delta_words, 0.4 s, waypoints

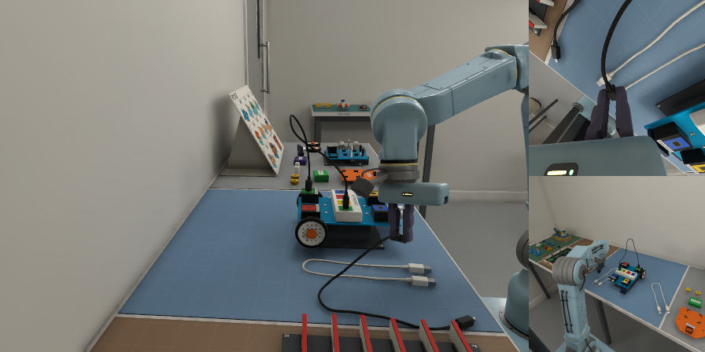R 223 291 628, 1 97 -23, -76 16 63, 11. Base. Camera 376, 0 29 96, 100 1 0

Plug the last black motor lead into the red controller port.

R left 20 up 38 away 83 tipnear 20 ccw 10 tipleft 11 close 11
